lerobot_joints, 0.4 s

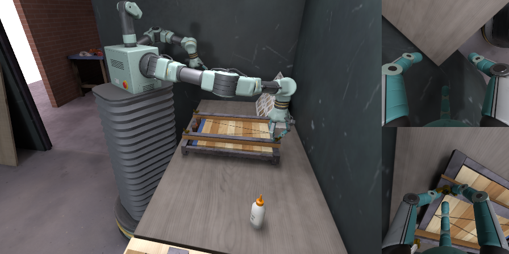R joints 70 85 -80 67 -116 95 12, 352 -695 131, 0 0 -100, -51 86 0, 28, tips 0 -18 146, 26 8 148, -18 10 147. L joints 107 19 -109 97 -110 80 -108, 548 33 240, 23 -8 -97, -93 -31 -20, 100, tips 0 58 147, 51 -29 146, -50 -29 147. Torso joints 431. Base. Camera -519 -1083 663, 58 66 -48, 74 -67 -3
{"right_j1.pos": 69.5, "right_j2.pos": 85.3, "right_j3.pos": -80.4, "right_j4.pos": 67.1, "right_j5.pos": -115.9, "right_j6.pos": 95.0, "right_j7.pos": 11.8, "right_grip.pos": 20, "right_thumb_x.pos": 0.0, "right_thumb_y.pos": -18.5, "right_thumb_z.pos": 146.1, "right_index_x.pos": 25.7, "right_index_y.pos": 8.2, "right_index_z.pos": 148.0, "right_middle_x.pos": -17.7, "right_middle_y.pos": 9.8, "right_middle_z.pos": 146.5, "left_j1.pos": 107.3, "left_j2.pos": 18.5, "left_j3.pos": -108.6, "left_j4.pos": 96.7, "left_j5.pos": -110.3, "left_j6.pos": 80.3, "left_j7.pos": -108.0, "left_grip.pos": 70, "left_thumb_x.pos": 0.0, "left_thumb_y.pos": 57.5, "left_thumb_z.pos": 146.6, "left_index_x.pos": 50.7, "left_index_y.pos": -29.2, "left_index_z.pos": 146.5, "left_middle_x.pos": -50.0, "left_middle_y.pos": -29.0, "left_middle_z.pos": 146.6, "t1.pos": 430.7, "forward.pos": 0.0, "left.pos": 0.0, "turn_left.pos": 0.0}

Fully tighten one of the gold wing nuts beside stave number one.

{"right_j1.pos": 69.2, "right_j2.pos": 86.1, "right_j3.pos": -80.4, "right_j4.pos": 67.5, "right_j5.pos": -115.1, "right_j6.pos": 94.2, "right_j7.pos": 9.4, "right_grip.pos": 9, "right_thumb_x.pos": 0.0, "right_thumb_y.pos": -21.7, "right_thumb_z.pos": 147.1, "right_index_x.pos": 3.1, "right_index_y.pos": 8.4, "right_index_z.pos": 140.9, "right_middle_x.pos": -16.9, "right_middle_y.pos": 10.2, "right_middle_z.pos": 146.8, "left_j1.pos": 107.4, "left_j2.pos": 18.5, "left_j3.pos": -108.6, "left_j4.pos": 96.9, "left_j5.pos": -110.3, "left_j6.pos": 80.3, "left_j7.pos": -107.8, "left_grip.pos": 70, "left_thumb_x.pos": 0.0, "left_thumb_y.pos": 57.7, "left_thumb_z.pos": 146.2, "left_index_x.pos": 50.9, "left_index_y.pos": -29.1, "left_index_z.pos": 146.2, "left_middle_x.pos": -50.6, "left_middle_y.pos": -29.1, "left_middle_z.pos": 146.5, "t1.pos": 430.7, "forward.pos": 0.0, "left.pos": 0.0, "turn_left.pos": 0.0}
